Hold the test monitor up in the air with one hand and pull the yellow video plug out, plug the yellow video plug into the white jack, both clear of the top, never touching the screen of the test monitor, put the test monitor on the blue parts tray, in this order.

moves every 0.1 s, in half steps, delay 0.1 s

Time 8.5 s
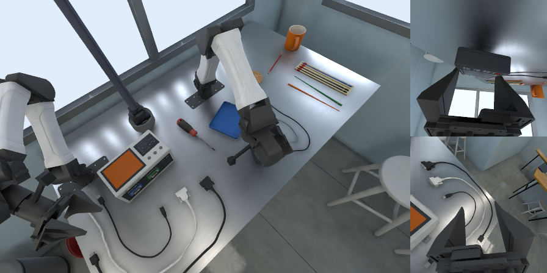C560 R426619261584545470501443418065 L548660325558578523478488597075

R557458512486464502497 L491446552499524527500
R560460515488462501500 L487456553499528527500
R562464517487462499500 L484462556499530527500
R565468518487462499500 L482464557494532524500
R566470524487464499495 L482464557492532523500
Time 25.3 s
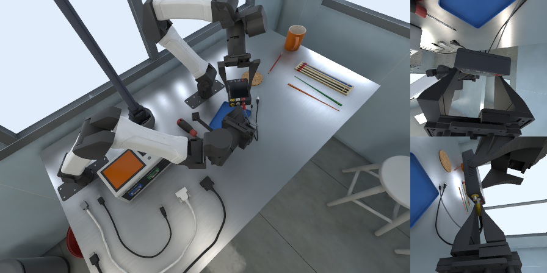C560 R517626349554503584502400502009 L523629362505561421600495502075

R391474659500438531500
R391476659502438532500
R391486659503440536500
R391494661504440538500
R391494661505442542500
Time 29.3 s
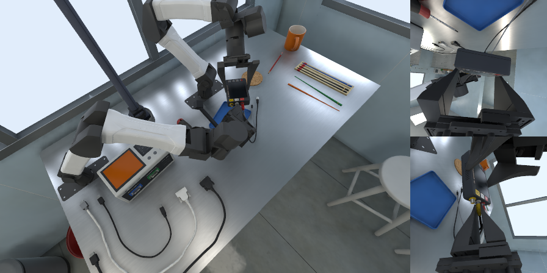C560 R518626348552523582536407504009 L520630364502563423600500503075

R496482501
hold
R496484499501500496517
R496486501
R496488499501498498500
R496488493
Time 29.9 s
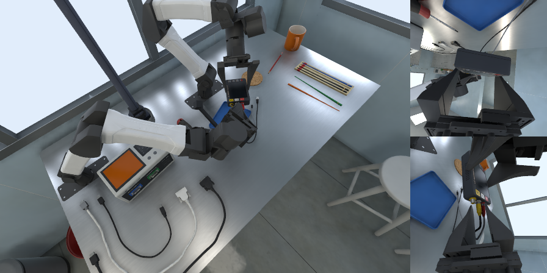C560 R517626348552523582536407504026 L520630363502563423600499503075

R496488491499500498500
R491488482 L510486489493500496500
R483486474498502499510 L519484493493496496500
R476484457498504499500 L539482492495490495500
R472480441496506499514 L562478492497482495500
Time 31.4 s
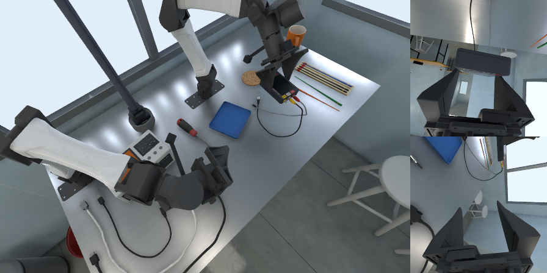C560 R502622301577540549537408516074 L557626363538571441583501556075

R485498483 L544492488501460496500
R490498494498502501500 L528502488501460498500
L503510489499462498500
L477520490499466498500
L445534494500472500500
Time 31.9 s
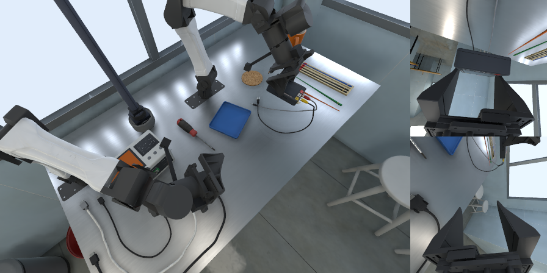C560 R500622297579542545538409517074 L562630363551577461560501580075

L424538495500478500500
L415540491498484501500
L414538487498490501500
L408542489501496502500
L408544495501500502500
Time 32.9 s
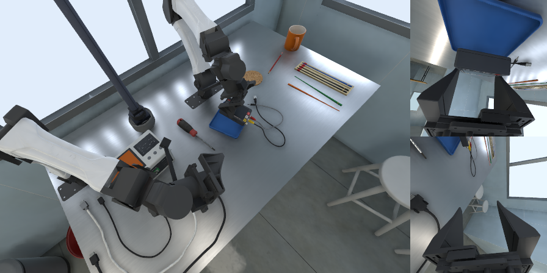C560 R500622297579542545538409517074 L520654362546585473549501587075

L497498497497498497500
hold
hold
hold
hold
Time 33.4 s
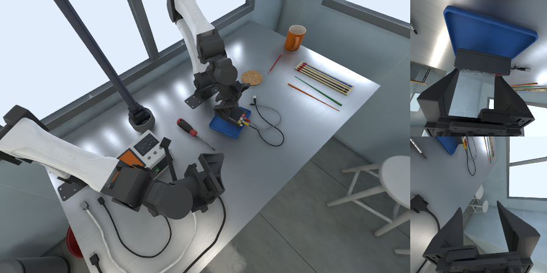C560 R500622297579542545538409517074 L517656362546585473549501587075

hold
hold
hold
hold
hold
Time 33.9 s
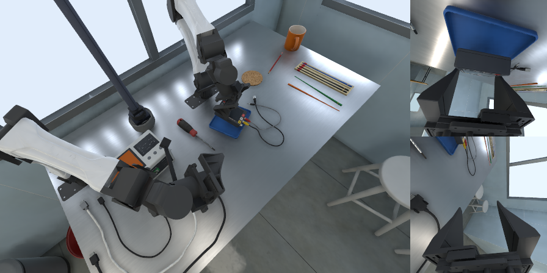C560 R500622297579542545538409517074 L517656362546585473549501587075

hold
hold
hold
hold
hold
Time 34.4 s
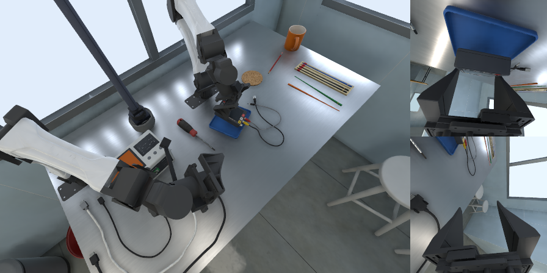C560 R500622297579542545538409517074 L517656362546585473549501587075

hold
L507506494501500496500
L507520496505502497500
L508528500508502498500
L506524500506502498500
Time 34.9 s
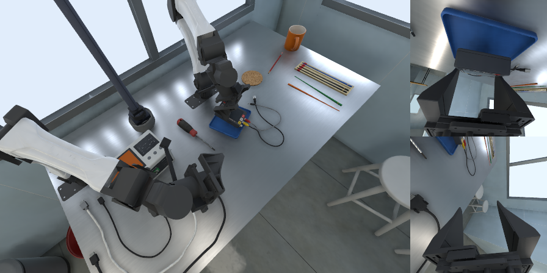C560 R500622297579542545538409517074 L517658363545586475550499587075

L507514496
hold
hold
hold
hold
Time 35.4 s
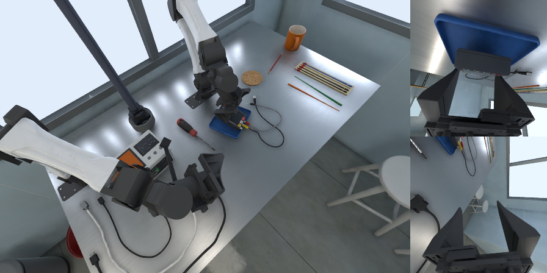C560 R500622297579542545538409517074 L518661362545586476551497586075

hold
L498512507502498501500
L495522512504496501510
L492532517
L489538521
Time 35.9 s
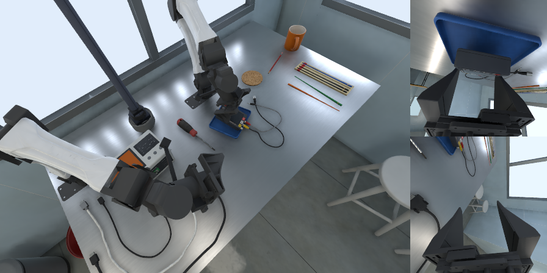C560 R500622297579542545538409517074 L518662362546586476550497586075

L493526512502498499500
L494522508
hold
hold
hold
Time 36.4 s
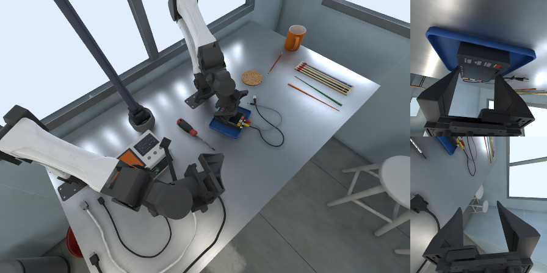C560 R500622297579542545538409517074 L517666364547585477549496587075

L499506502507500511500
L505498495509500520500
L504492493514498529500
L504492493517498533500
L503494495517498535500
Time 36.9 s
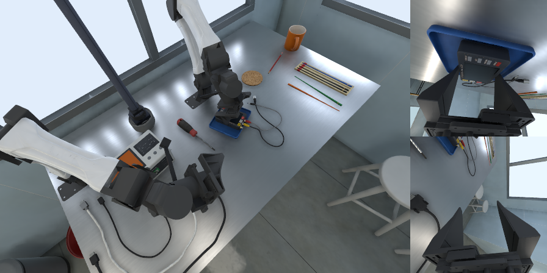C560 R500622297579542545538409517074 L517666364537591483549496587075

L503496497518500537500
L502496499519500534500
L502496499519500534500
L502496501520498536500
L502496501522498536500
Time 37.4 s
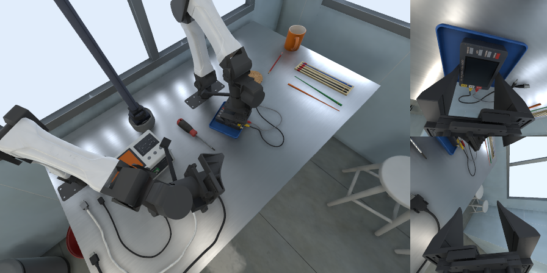C560 R500622297579542545538409517074 L517665364508600499550496587075

L503496503521498534500
L505498503518498530500
L505500503509500510500
L504502501496502486500
L506502500488502470500
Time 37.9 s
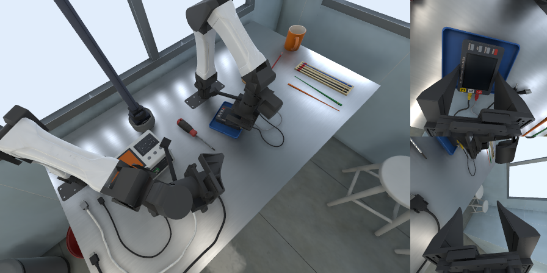C560 R500622297579542545538409517074 L516663364482598513550497587075

L508500500482500461500
L508496500481500459500
L506492498479500460500
L503490497480502462500
L503488497478502462500
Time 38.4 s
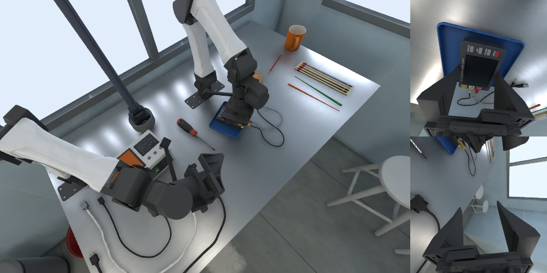C560 R500622297579542545538409517074 L517664364509600500549496587075

L504488499481500466500
L504490499482500470500
L503492497489500480500
hold
hold
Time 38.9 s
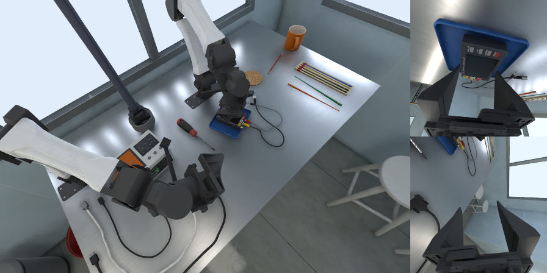C560 R500622297579542545538409517074 L517661364533593485550496587075

hold
L501488498
L501474498497498497500
L501450498490498492500
L501430496482500486500
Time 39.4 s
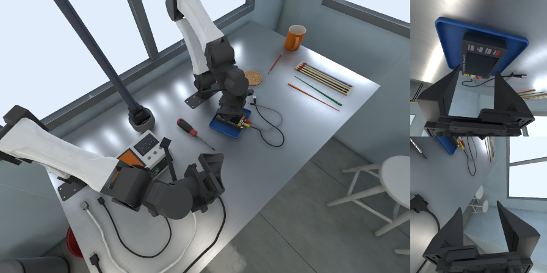C560 R500622297579542545538409517074 L517660364534593485549496587075

L501412496476500481500
L499406498474500480500
L500418500477498483500
L501438502482498488500
L501466502
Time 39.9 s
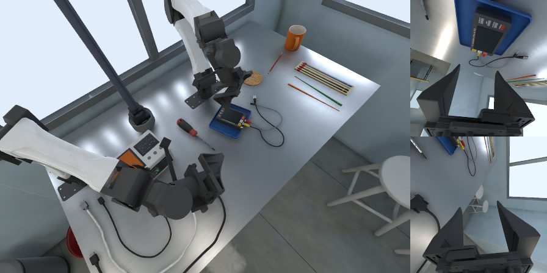C560 R500622297579542545538409517074 L517642363545584469550505587075

L499482502497500497500
hold
hold
L518508506502500501491
L540524510505502505483
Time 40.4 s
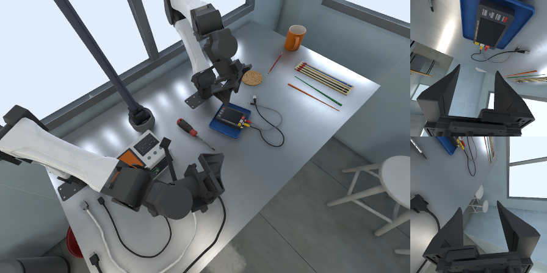C560 R500622297579542545538409517074 L517638363547581466550507586075

L566542514508502506500
L585552517513504509491
L600554519513504509500
L606552520512504507491
L603554521513504509500
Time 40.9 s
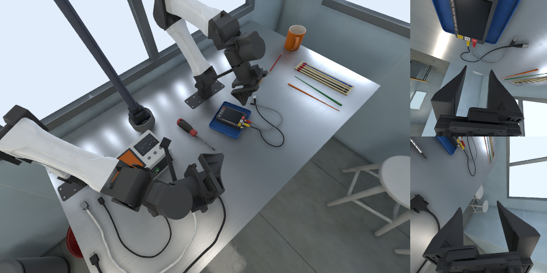C560 R500622297579542545538409517074 L534646366543586472551503586049

L598554520513504509494
L603550514512504507500
L596548512512504505500
L573552510510502506500
L546558511508500506500
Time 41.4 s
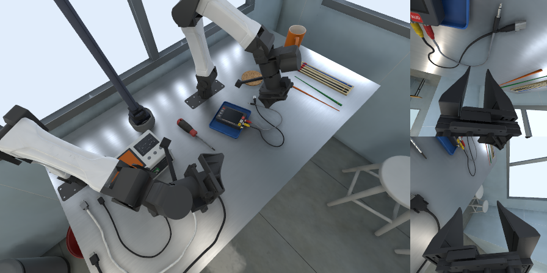C560 R500622297579542545538409517074 L557659371535592481553497585034

L523556510
L513546509502500499485
L504534507
L500526506
hold
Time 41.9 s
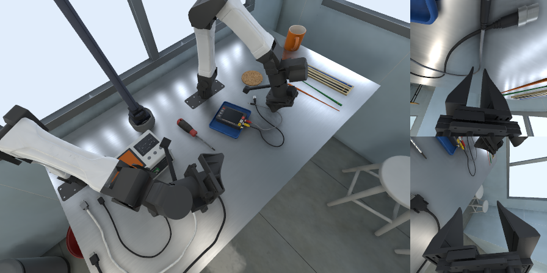C560 R500622297579542545538409517074 L563670372533593484553496584019

L500516506503500503481
hold
hold
hold
hold
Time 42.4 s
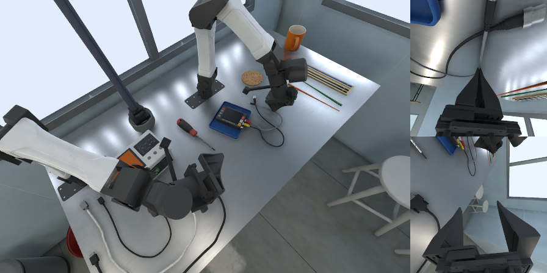C560 R500622297579542545538409517074 L562670372532593482554498584001

hold
hold
hold
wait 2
L504498514506500498500
L507484513505500497500
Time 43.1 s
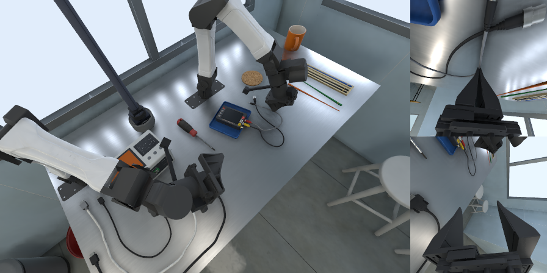C560 R500622297579542545538409517074 L562670372532593482554498584001

L513480494505506497500
L523482471503510497516
L532492458503510495500
L532506458501508496516
L514516476
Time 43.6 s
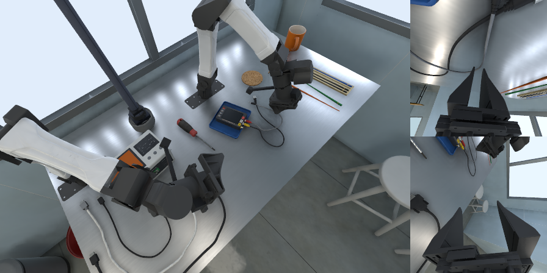C560 R500622297579542545538409517074 L565668367532593482558495581022

R496498499 L503516495501500502500
L504496501499498498500
L507476496499500496506
L503454495
L491436496497498495512
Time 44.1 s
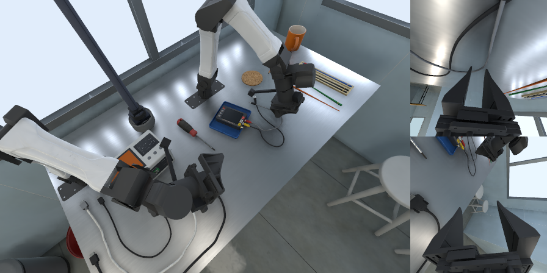C560 R500622297579542545538409517074 L566668366531593482560495580028

L456434497492496494500
L421440498490494492511
L392448499488492493500
L378452501488492495512
L378454501488492495500
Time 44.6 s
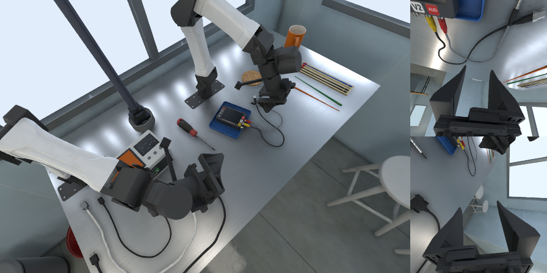C560 R500622297579542545538409517074 L551654364538589476556499583062

L378456499488492495512
L380454499488492495500
L385452503490492494500
L409456507492492494500
L436462507492494494500
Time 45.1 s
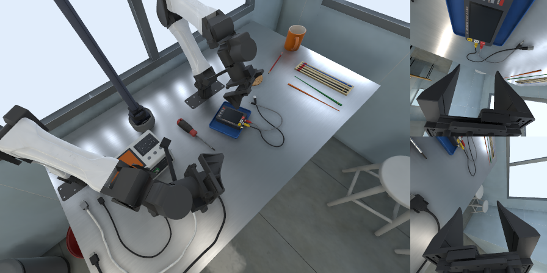C560 R500622297579542545538409517074 L524642363545583468551505586075

L468470502
hold
hold
hold
L518510506502500501491
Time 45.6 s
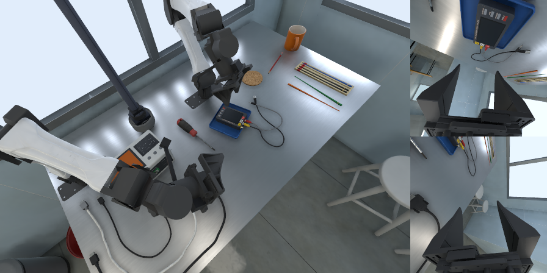C560 R500622297579542545538409517074 L518638363547581466550507586075

L540526510505502505483
L570542513510504508500
L587552516513506509491
L600556519513506509500
L603554522512508507491
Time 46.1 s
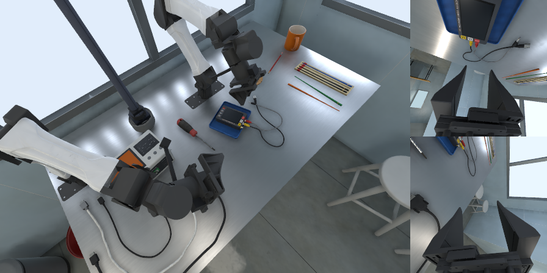C560 R500622297579542545538409517074 L532645366543585470552504585049

L604558524515508509500
L603552522513508509494
L605550520512506507500
L602552519512506505500
L572560516510504506500
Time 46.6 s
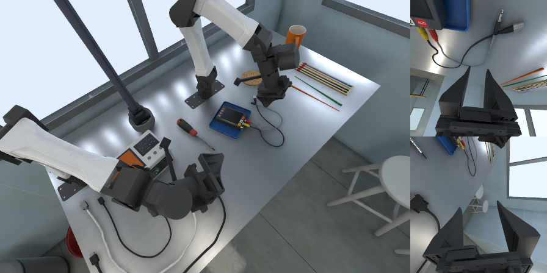C560 R500622297579542545538409517074 L556658371535591479556498582034

L540562512506502507500
L516554506
L507544502501500502487
L501536502
L499528502
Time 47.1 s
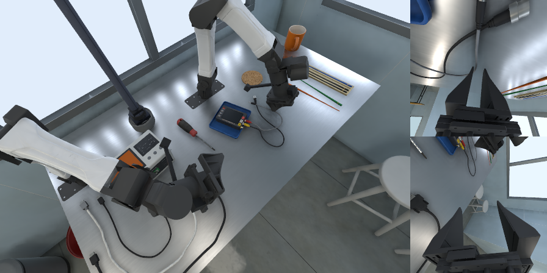C560 R500622297579542545538409517074 L563669373532593482558496582021

hold
L498520501501502504479
hold
L505518511
L506518513506498498500
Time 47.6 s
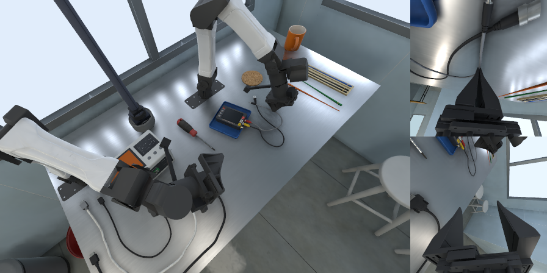C560 R500622297579542545538409517074 L562670372530593479559499581001

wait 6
L512502513507498496500
L519488509508500492500
L524488498510504491500
L526492481507508494500
L528498466503510495500
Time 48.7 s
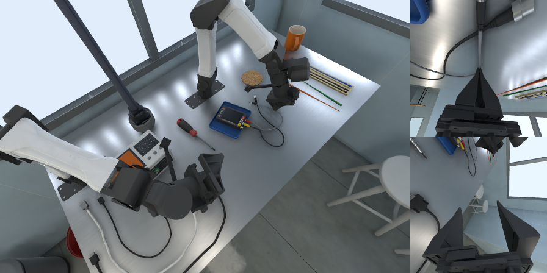C560 R500622297579542545538409517074 L564669372532593483560495580001

L526504464499510496500
L516512475499506498500
L505516488501504502500
L500514494
hold
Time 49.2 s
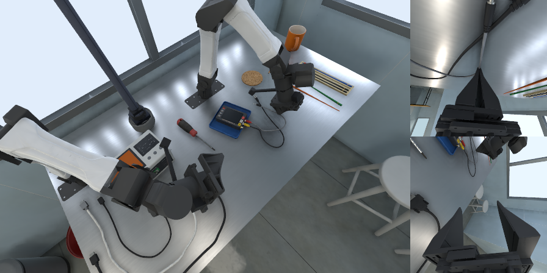C560 R500622297579542545538409517074 L567670367532593481563494577001

hold
L499512490499504502500
L500512484499506502500
L500510475496510501500
L498510469494512502500
L498510468492512502500
L498508476495508503510
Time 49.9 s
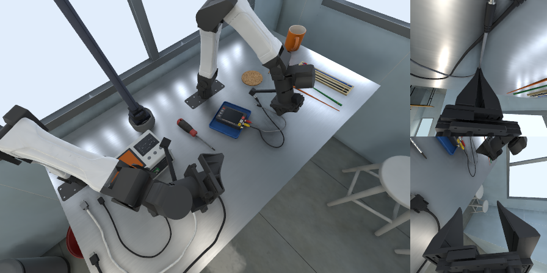C560 R500622297579542545538409517074 L567670365531593480566494575001

L498508476495506503506
L496510478495506503509
hold
hold
hold
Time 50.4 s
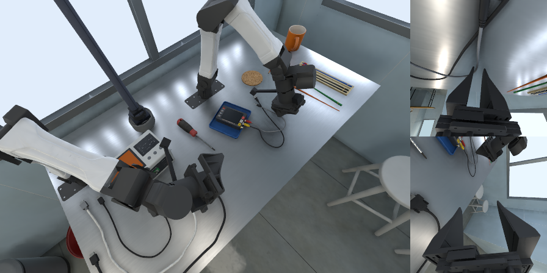C560 R499622297579542545538409517074 L568670366532593482567491574020

L488510472
L489504474
L489496474489504505505
L492480477
L493460487492500502526
L481436499490496494500
L468418511486494487528
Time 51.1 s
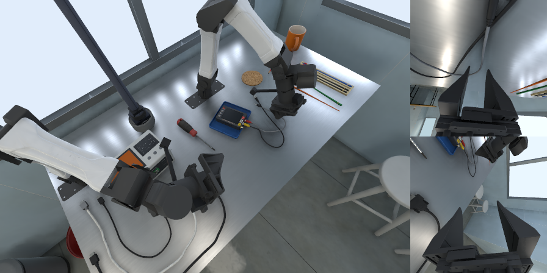C560 R499622297579542545538409517074 L566668364529593478568496573047

L454404520481492482500
L445406525478492481500
L449426526483494484500
L458454519489496490500
L470480512493498498500
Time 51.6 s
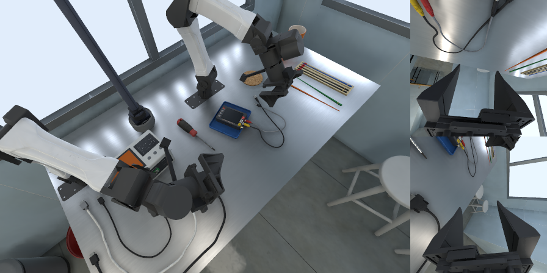C560 R499622297579542545538409517074 L558646368545583467563496577075

L481494507
hold
hold
hold
hold
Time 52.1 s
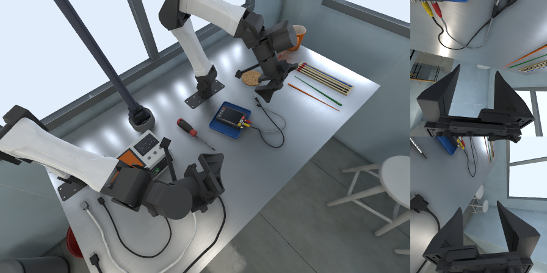C560 R499622297579542545538409517074 L555643369547581466563497578075

hold
hold
hold
hold
hold
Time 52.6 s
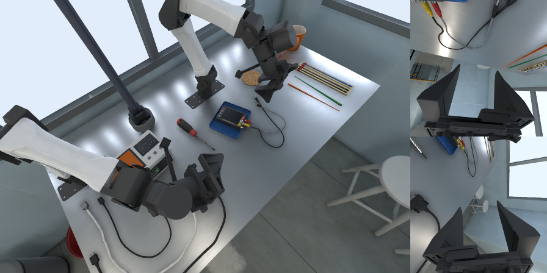C560 R499622297579542545538409517074 L555643369547581466563497578075

done
